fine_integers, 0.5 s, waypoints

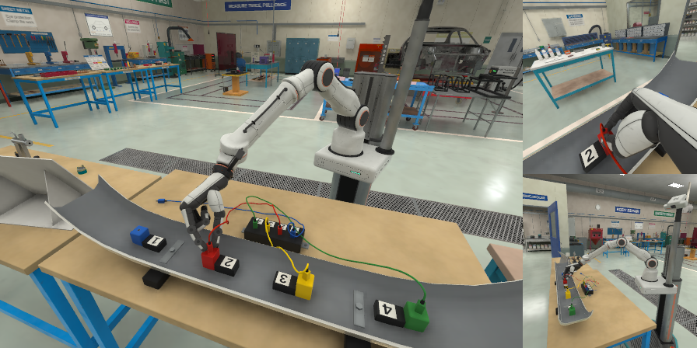R 917 -33 107, 30 58 -75, 87 -49 -3, 0, tips 21 54 176, 24 83 179, 10 64 89, -15 61 80, -31 60 72. Base. Camera 1200 372 580, -68 -55 -48, -63 77 2
91712,-3323,10654,-22792,-13166,-8344,0,2150,5360,17616,2366,8252,17862,958,6426,8896,-1467,6118,7964,-3113,5979,7241,0,0,0

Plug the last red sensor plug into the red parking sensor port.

91714,-3340,10549,-22772,-13184,-8371,0,2229,6360,17215,2470,7045,17362,958,6126,9396,-1467,5918,8564,-3113,5979,7541,0,-2,0
